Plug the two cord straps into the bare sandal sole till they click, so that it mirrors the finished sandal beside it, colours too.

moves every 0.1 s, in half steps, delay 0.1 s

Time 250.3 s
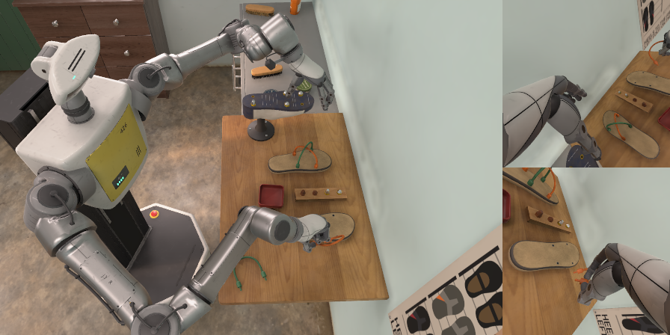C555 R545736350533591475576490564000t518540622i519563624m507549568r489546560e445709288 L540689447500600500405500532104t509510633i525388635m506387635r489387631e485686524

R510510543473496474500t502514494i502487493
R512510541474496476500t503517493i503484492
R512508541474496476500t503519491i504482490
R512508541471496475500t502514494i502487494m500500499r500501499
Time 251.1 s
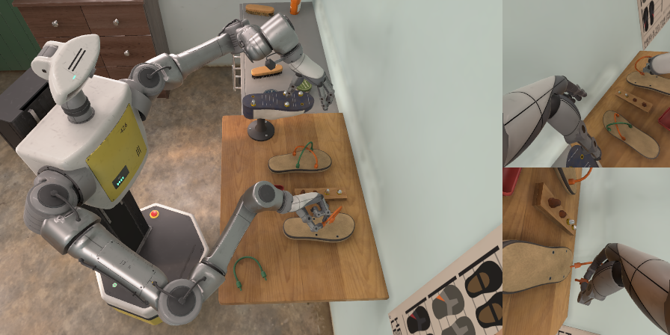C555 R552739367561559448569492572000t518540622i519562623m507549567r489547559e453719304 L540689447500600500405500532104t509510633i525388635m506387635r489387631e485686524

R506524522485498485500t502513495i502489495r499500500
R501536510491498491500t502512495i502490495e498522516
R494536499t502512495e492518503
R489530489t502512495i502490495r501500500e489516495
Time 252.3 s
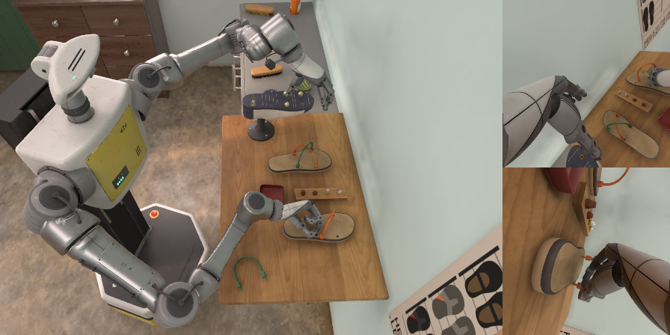C555 R550751366567547443567493574000t519544621i520558623m507547575r490544566e449727304 L540689447500600500405500532104t509510633i525388635m506387635r489387631e485686524

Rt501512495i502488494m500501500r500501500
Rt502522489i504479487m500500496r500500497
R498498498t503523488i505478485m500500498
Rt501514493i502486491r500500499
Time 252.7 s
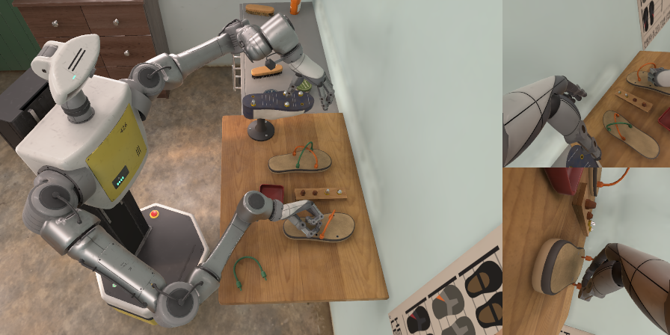C555 R549751366567547443567493574000t519547621i520556623m507547577r489544569e449727304 L540689447500600500405500532104t509510633i525388635m506387635r489387631e485686524

Rt499497499i500502498m500500502r500500502
Rt498485501i498514501m500500502r500500503
Rt497484502i497515502m500500503
Ri498511502
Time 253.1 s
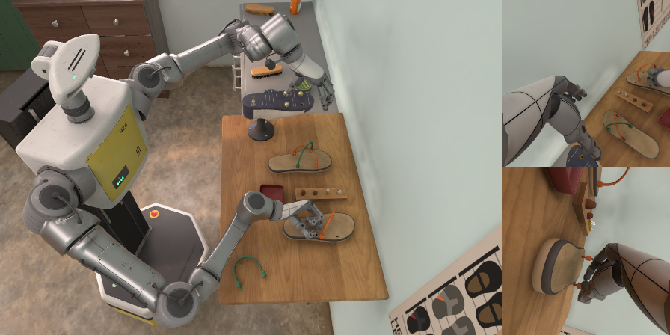C555 R550751366567547443567493574001t518538621i519564623m507547579r489543571e449727304 L540689447500600500405500532104t509510633i525388635m506387635r489387631e485686524

hold
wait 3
R498498498
R502498496500496500500
R503500492498492502500
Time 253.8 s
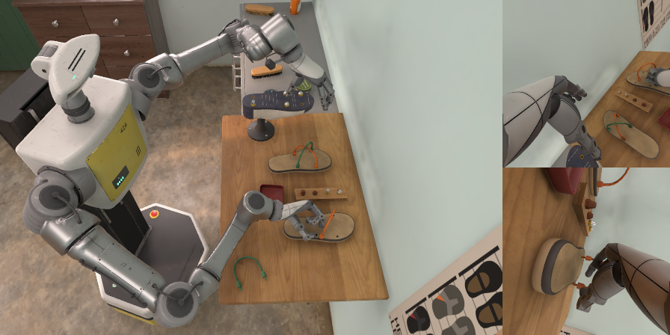C555 R550751366567547443567493574013t516530623i518571624m507547580r489543571e449727304 L540689447500600500405500532104t509510633i525388635m506387635r489387631e485686524

R505500489496492502500
R505500489496490502500
R507500489496490502500
R507500489496490504500
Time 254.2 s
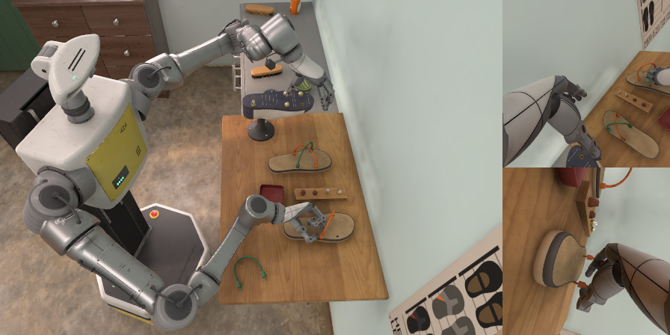C555 R551751364570547446563496578013t516530623i518571624m507547580r489543571e448725302 L540689447500600500405500532104t509510633i525388635m506387635r489387631e485686524

R505502489498492504500
R503500492498492502500
R501500494
hold
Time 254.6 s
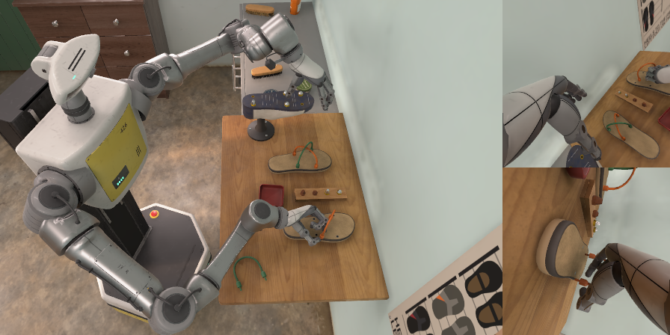C555 R553752363572548450558499582013t516530623i518571624m507547580r489543571e448723299 L540689447500600500405500532104t509510633i525388635m506387635r489387631e485686524

hold
hold
R500498498t501504500i500496500
Rt501506500i500495500
R500498498t501506500i500495500
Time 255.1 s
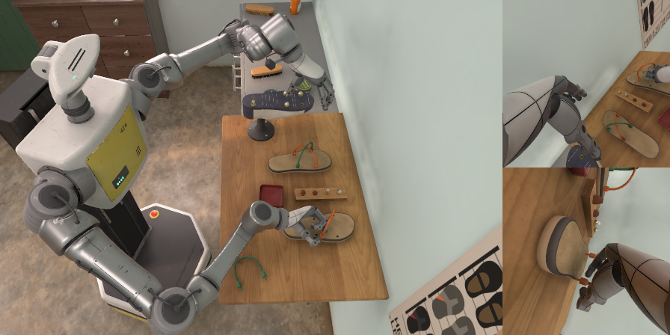C555 R553752362572548450557500582010t517532623i518569624m507547580r489543571e448722299 L540689447500600500405500532104t509510633i525388635m506387635r489387631e485686524

Rt501506500i501495500
Rt501506500i501495500
Rt501506500i501495500
Rt501506498i501494497m500500499
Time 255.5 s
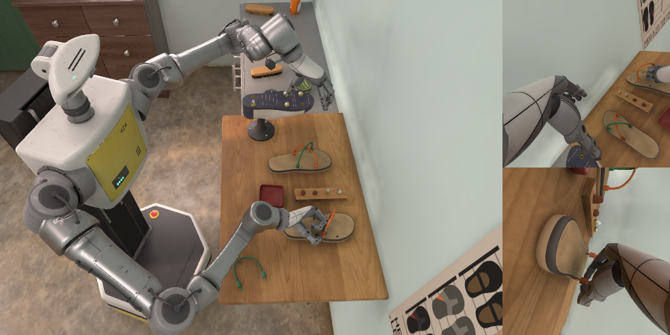C555 R554752362572548450557500582001t518538623i519565625m507547580r489543571e448722299 L540689447500600500405500532104t509510633i525388635m506387635r489387631e485686524

Rt502515493i503485491m500500497r500500497
Rt503524488i505477485m500500496
Rt503525487i504477485r500500497
Rt503525488i504477486m500500497r500500497
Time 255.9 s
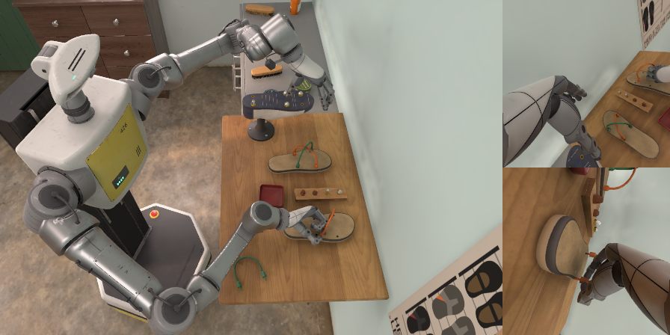C555 R554752362572548450557500582000t518540622i519563623m507547577r489544568e448722299 L540689447500600500405500532104t509510633i525388635m506387635r489387631e485686524

Rt503525489m500500497r500500497
Rt502524489m500500497r500500497
Rt502524489m500500497r500501497
Rt502524488m500500497r500501497
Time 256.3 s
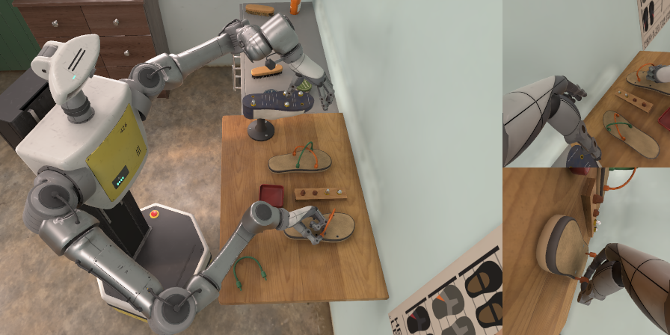C555 R554752362572548450557500582000t518540622i519563623m507547573r489544565e448722299 L540689447500600500405500532104t509510633i525388635m506387635r489387631e485686524

Rt502524489m500500497r500501497
R496496498t502524489m500500497
R496490500500502500500t502524489m500501497r500501498
R494486503500506500500t502524489
